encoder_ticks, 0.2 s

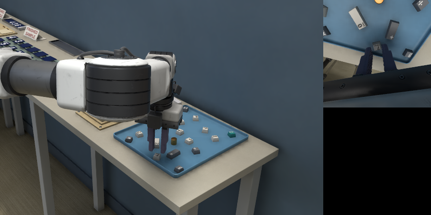R joints 64 99 -102 123 -89 75 12, 642 -33 40, 0 0 -100, 71 -70 0, 21. Torso joints 627. Base. Camera 225 -798 593, 43 78 -45, 88 -47 3
2779,3175,885,3444,1039,2903,2182,21,627,0,0,2048

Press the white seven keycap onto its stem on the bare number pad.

2777,3170,877,3443,1030,2898,2177,21,627,0,0,2048
